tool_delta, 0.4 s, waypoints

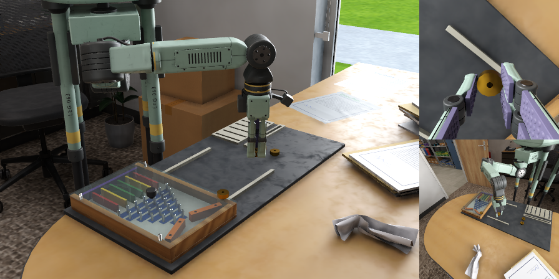R 108 549 1148, 0 100 0, 0 0 -100, 25. Base. Camera 668, -1 42 91, 100 1 0

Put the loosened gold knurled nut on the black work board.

R575400505500500574494 B500500500
